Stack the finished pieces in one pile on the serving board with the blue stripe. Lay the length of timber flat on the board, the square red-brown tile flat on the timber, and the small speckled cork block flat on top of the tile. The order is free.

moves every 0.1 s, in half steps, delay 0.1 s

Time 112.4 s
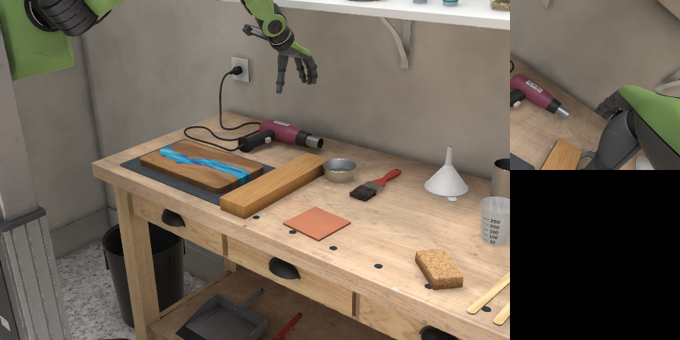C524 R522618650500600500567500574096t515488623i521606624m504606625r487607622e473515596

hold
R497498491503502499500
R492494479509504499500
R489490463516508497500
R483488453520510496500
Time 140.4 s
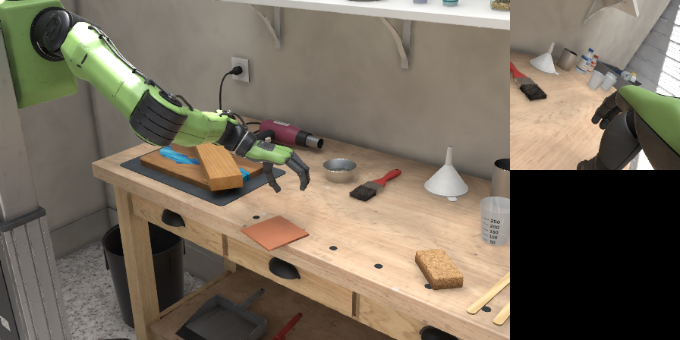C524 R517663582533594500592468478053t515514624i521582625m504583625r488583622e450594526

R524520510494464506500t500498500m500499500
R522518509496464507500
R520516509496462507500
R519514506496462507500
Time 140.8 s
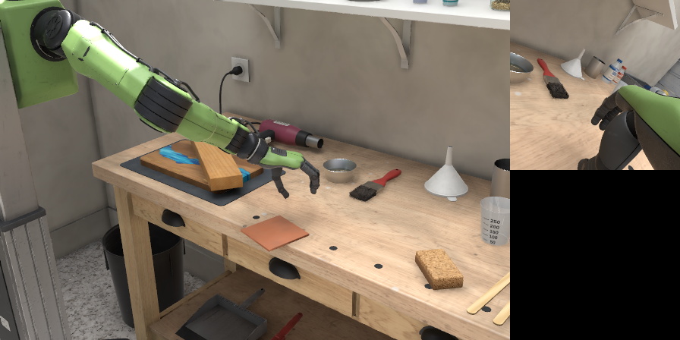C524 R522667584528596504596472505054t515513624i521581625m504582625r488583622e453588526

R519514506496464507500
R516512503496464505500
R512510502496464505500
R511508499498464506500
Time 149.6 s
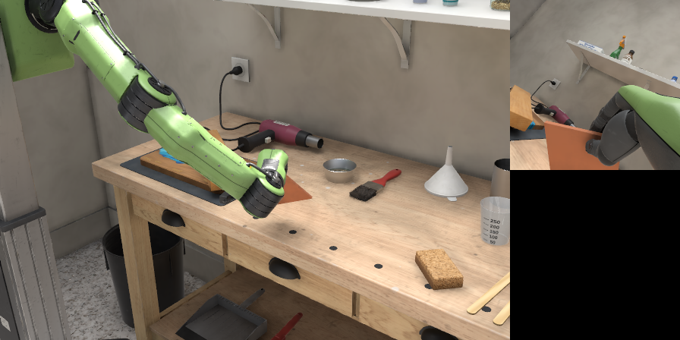C524 R504645562512569571513428568000t515539623i520554625m505553624r488553621e444586527

R496454501t504531484i498475487m499489494e500458500
R497460501e497460501
R497472501t504533483i497474486m501488493r500497499e496470501
hold
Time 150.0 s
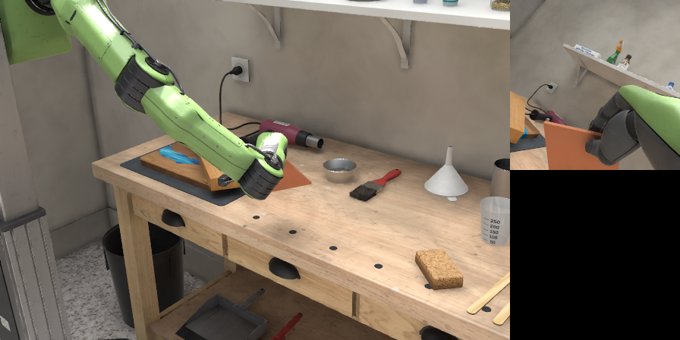C524 R504636562513570571513428568000t516539623i521554626m503553624r488553621e444579527

hold
hold
hold
R500496500
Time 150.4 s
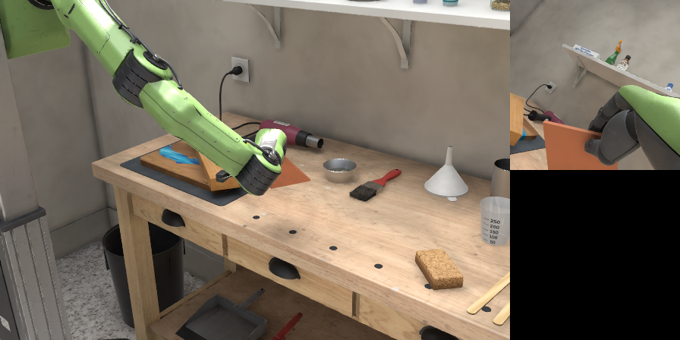C524 R504635562513570571513428568000t517539623i522553625m508553624r488552621e443577527

R499494502
R498486506500494500500
R495478515503490499500m497487492r500497499
R492480539505486497500
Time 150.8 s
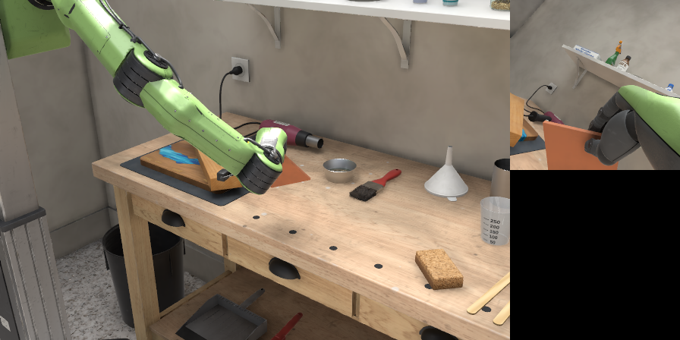C524 R504634562512570571512428569000t517539623i522553625m508553624r488552621e444576527

R485488567508486496500
R479500586512490495500i497473485m503490494
R476508595514496494500
R474514597515502492500
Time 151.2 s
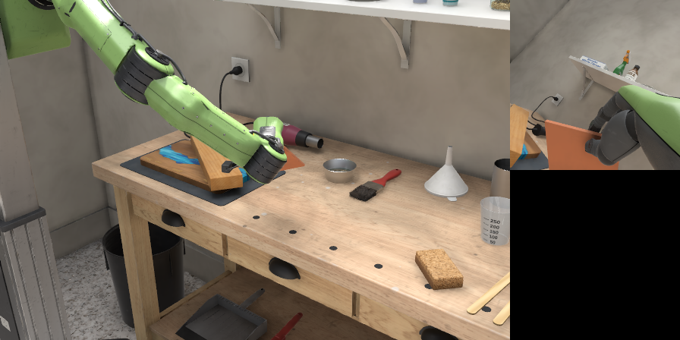C524 R500632578507564576503423564000t516539623i521554626m504552624r488551621e443577527

R472518596515506492500t503532483m500488493r501497499
R468520595517508493500
R464520594517512493500
R460520594515514492500
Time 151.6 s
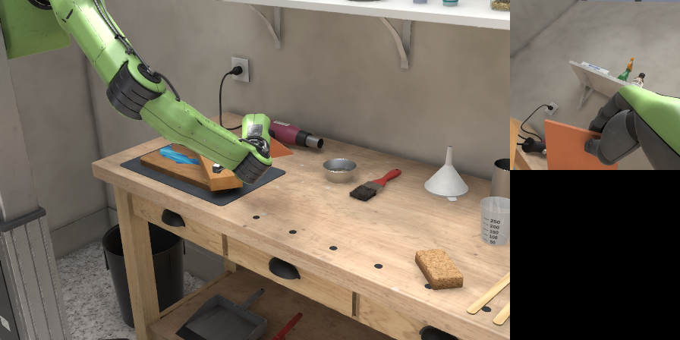C524 R494636599513554583501416555000t517538623i522553625m508552624r488551621e436587530

R454520593515516492500m497487492r500498499
R450518591516518490500
R447514590516520490500
R443512589514522490500m503491494
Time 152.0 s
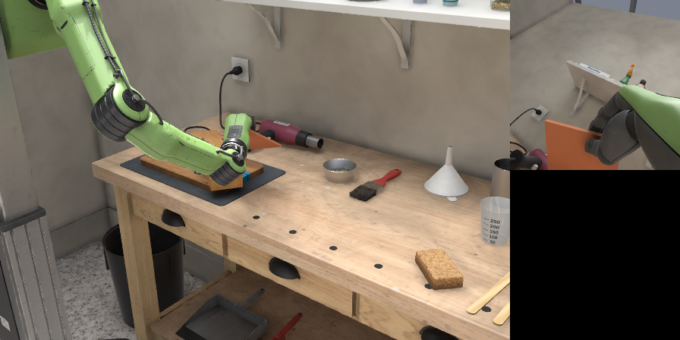C524 R484639619527543586502410544000t516538623i521554626m501551623r488550620e424601536

R439508588514526490500
R436506583512526489500
R436504576509528490500m501489494
R434504569508530494500
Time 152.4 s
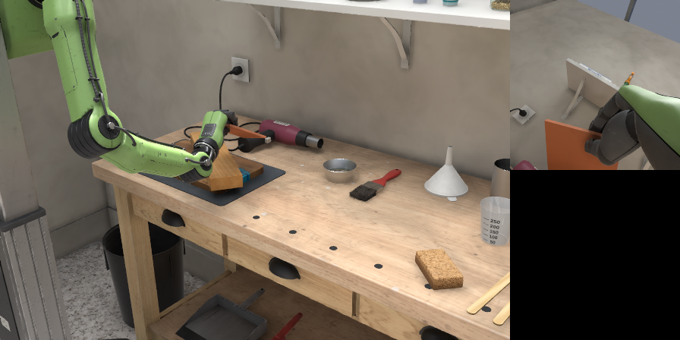C524 R472641638547533582503406535000t517539623i521554626m505552624r488551621e404613547

R435506561505530497500
R440508550502526501500
R450506539499522502500
R463506524497516501500t502532484m499488493
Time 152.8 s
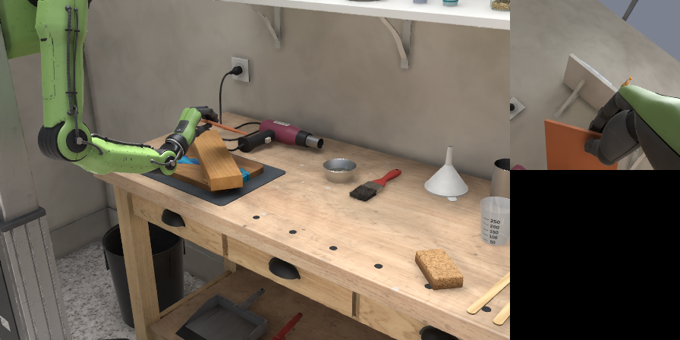C524 R459643650564530571509405531000t517538623i521554626m506552624r488551621e384618560

R476504516497510501500
R489502507499504502500
hold
Rm502490494
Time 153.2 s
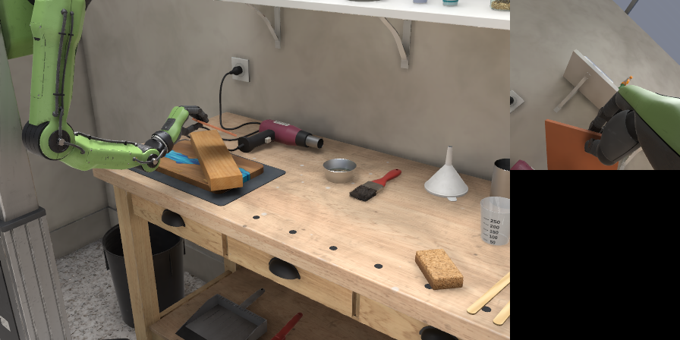C524 R455643653568531566512406532000t516538623i521554626m503552624r488551620e379618564

hold
hold
hold
R498508499
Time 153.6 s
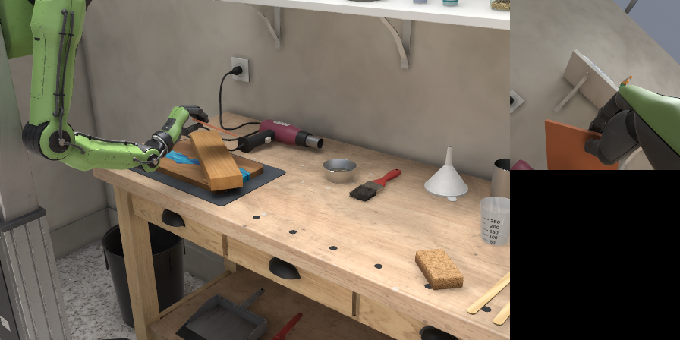C524 R455643653568531566512406532000t516538623i521554626m503552624r488551620e379618564

R498518499
R500528500
R501534498t501532484i497473484m502489493
R495538496500500500500
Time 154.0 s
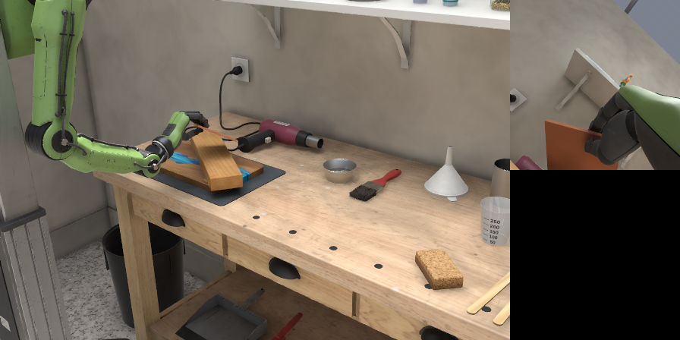C524 R455648653568531566512406532000t516538623i521553625m504552624r488551620e380619565

R491542495500502500500
R484544491i497474485m496488492
R482544490
R486540491500502500500
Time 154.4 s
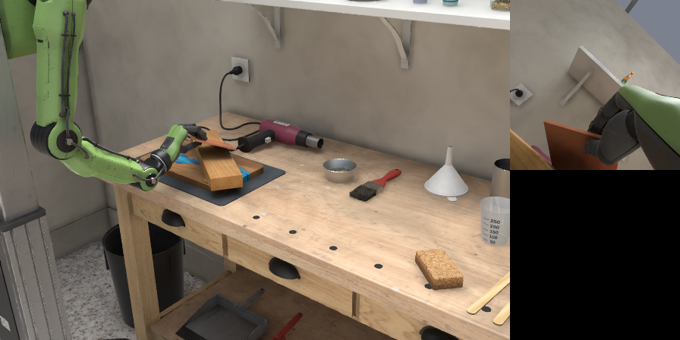C524 R452659651569531565513406531000t516537624i521552625m508551623r488550620e382620569

R489538494
R493534496t502535482
R497530497i498477487m497489494r500500501
R499524497t503537481
